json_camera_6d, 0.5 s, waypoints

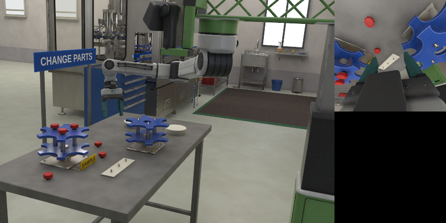R -261 12 1662, 8 100 -3, 89 -6 44, 70. Base. Camera 604, 5 -97 -24
{"arm": {"position": [-0.261, 0.012, 1.662], "rotation": [-0.438, 0.067, 0.896, 0.895, -0.062, 0.442], "gripper": 0.070}, "base": [0.000, 0.000, 0.000]}

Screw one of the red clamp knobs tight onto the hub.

{"arm": {"position": [-0.291, 0.144, 1.599], "rotation": [0.072, 0.294, 0.953, 0.992, 0.081, -0.100], "gripper": 0.070}, "base": [0.000, 0.000, 0.000]}
